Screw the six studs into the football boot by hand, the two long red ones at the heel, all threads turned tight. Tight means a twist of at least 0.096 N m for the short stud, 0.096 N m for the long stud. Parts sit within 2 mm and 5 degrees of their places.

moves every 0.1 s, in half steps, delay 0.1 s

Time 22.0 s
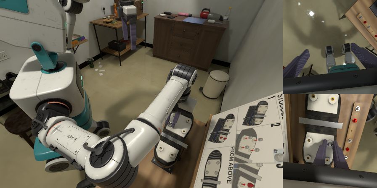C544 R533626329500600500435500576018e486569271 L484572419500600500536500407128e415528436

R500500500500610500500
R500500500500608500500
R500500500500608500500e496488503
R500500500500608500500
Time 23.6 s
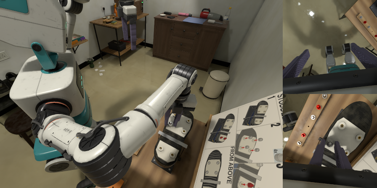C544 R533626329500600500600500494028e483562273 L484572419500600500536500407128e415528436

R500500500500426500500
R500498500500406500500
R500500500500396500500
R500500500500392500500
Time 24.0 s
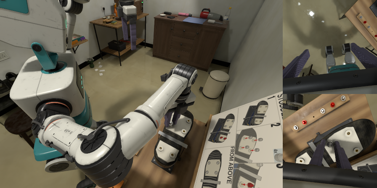C544 R533626329500600500584500555028e484564272 L484572419500600500536500407128e415528436

R500500500500392500500e504508497
R500500500500392500500
R500502500500390500500
R500502500500390500500
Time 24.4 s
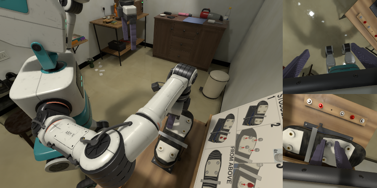C544 R533626329500600500515500599028e485567272 L484572419500600500536500407128e415528436

R500500500500392500500e502508496
R500500500502392501500
R500500500502392501500
R501500498500392500500
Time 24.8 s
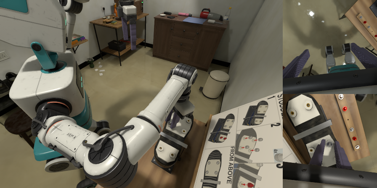C544 R533626329499600500437500578028e486569271 L484572419500600500536500407128e415528436

R498500499501392498500e501504498
R500500500501392498500
R500500500500392500500
R500500500499392502500
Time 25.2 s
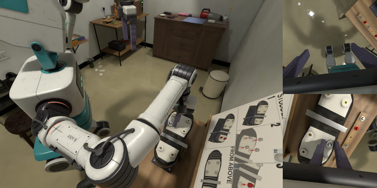C544 R533626329500600500400500495028e487571271 L484572419500600500536500407128e415528436

R500500500500392500500e502506501
R500500500500390500500
R500500500500390500500
R500500500500392500500
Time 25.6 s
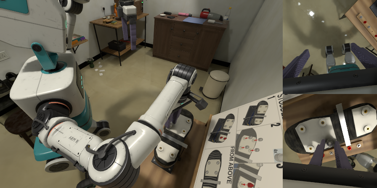C544 R533626329500600500430500429028e487573271 L484572419500600500536500407128e415528436

R500500500500392500500e501504498
R500500500500392500500
R500500500500394500494
R500502500500400500500
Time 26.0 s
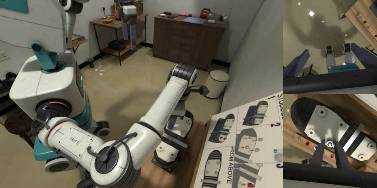C544 R532626329500600500505500400028e488575271 L484572419500600500536500407128e415528436

R500500500500414500500e500500500
R500500500500450500500
R500498500500484500500
R500500500
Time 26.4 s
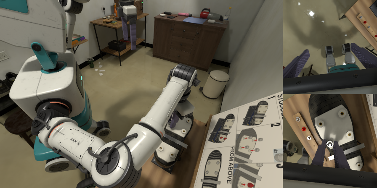C544 R532626329500600500544500410022e488575271 L484572419500600500536500407128e415528436

R500500500500500500491
hold
hold
R500500500500500500492
R500500500500500500492
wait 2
R500500500500536500500
